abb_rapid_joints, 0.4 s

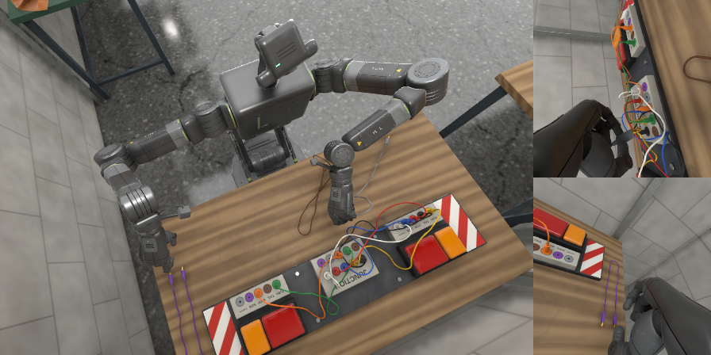R joints 132 87 -88 112 -102 96 -138, 422 -470 1042, 0 0 -100, 92 -38 0, 15, tips 17 26 107, 17 68 108, 6 43 74, -10 40 66, -22 39 59. L joints 134 29 -111 118 57 -64 32, 536 66 998, 58 41 -71, -58 82 1, 0, tips 18 -37 105, 18 -58 107, 7 -45 63, -10 -44 55, -22 -42 50. Torso joints 185. Base. Camera 556 -197 1781, -30 9 -95, 39 92 -4
T_ROB_R: MoveAbsJ [131.8,87.0,-88.0,111.5,-102.4,95.6,-137.8], vmax, fine, tool0;
T_ROB_R: g_MoveTo 14.6;
T_ROB_R: Set_thumb [17.2,25.9,106.5];
T_ROB_R: Set_index [17.1,68.0,107.8];
T_ROB_R: Set_middle [6.3,43.1,74.3];
T_ROB_R: Set_ring [-9.8,40.1,66.0];
T_ROB_R: Set_little [-21.6,38.9,59.4];
T_ROB_L: MoveAbsJ [133.8,29.0,-110.6,118.2,57.3,-64.2,32.1], vmax, fine, tool0;
T_ROB_L: g_MoveTo 0.0;
T_ROB_L: Set_thumb [18.3,-36.7,104.9];
T_ROB_L: Set_index [18.5,-58.2,106.8];
T_ROB_L: Set_middle [6.8,-44.7,62.7];
T_ROB_L: Set_ring [-10.1,-43.6,55.4];
T_ROB_L: Set_little [-21.9,-42.2,50.4];
Set_torso [184.7];
Set_base [0.0,0.0,0.0];

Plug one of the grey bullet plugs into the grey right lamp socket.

T_ROB_R: MoveAbsJ [131.8,87.0,-88.0,111.6,-102.3,95.6,-137.6], vmax, fine, tool0;
T_ROB_R: g_MoveTo 14.8;
T_ROB_R: Set_thumb [17.3,25.3,106.7];
T_ROB_R: Set_index [17.0,68.0,107.8];
T_ROB_R: Set_middle [6.3,43.1,74.2];
T_ROB_R: Set_ring [-9.9,40.1,65.7];
T_ROB_R: Set_little [-21.2,38.8,58.5];
T_ROB_L: MoveAbsJ [127.1,7.0,-117.1,101.1,42.5,-75.0,39.9], vmax, fine, tool0;
T_ROB_L: Set_thumb [22.0,-62.1,87.0];
T_ROB_L: Set_index [24.5,-33.9,86.8];
T_ROB_L: Set_middle [6.7,-44.6,62.8];
T_ROB_L: Set_ring [-10.2,-44.3,54.9];
T_ROB_L: Set_little [-22.4,-41.8,50.3];
Set_base [0.1,-0.1,0.0];
